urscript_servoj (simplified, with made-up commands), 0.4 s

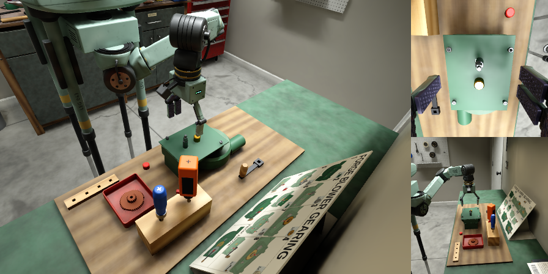R joints -68 115 64 114 56 101 34, 600 13 203, 0 0 -100, -100 0 0, 100. Torso joints 616. Camera 994 -318 623, -51 54 -68, 67 74 8
servoj([-1.1783, 1.9992, 1.1149, 1.9868, 0.9861, 1.7669, 0.6018])
rq_move(42)
set_torso([0.616])

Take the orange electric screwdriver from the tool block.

servoj([-1.1130, 2.0390, 1.1420, 1.9161, 0.9753, 1.7640, 0.4971])
rq_move(0)
